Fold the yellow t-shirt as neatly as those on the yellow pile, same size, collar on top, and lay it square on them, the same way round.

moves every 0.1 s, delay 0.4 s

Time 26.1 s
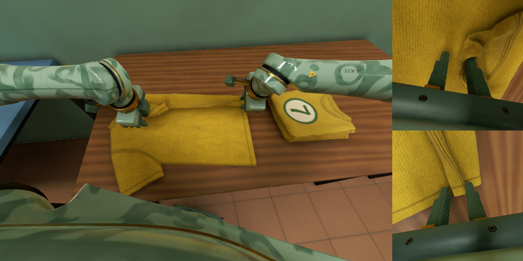C561 R544604336501591540504460591024e602534277 L455603318501597523504477597026e383548296 E514560

R500501500494500500500 L500500497498500500500
R500502500488500500500 L500501495496500500500
R499502500485500500500 L499501495494500501500
R499502499485500500500 L499501494494500501500
R500502499486500501500 L500501494495500500500
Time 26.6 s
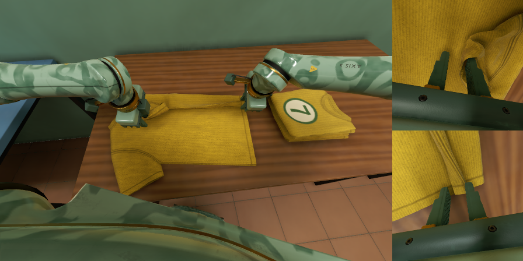C561 R544604336501593537504463593024e602534278 L455603317501598521504479598026e383548296 E514560

R500502498487500501500 L500501494495500500500
R499502495491500501500 L500500493494500500500
R499501492495500500500 L500500491494500500500
R500500490 L500499490494500500500
R500499489499500500500 L500499490494500501500
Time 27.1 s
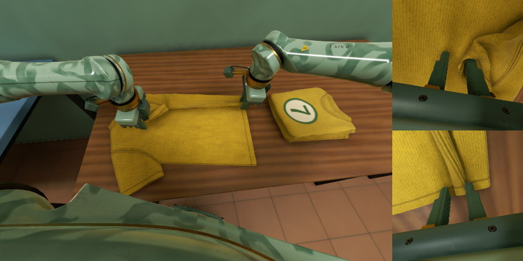C561 R544605336501599513504487599024e596533282 L455604315500599512504488599026e383548297 E514560

R500499489499500500500 L501500490494500501500
R500500490498500500500 L501500490494500500500
R500500490 L500500490494500500500
R499499489499500500500 L500500490494500500500
R499499489499500500500 L501500490493500500500
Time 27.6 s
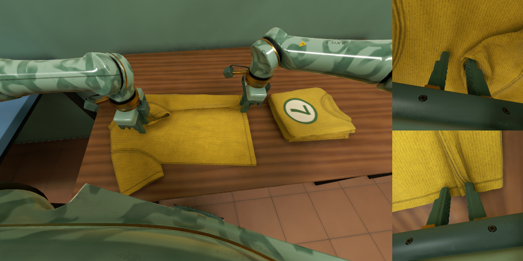C561 R543606332500600504504496600024e595533282 L455604310500600501504499600026e384547297 E514560

R499499489498500500500 L501499490494500500500
R500495490 L500495492495500500500
R500490491 L499490493497500500500
R500488491 L500487494498500500500
R499488491 L500487494498500500500
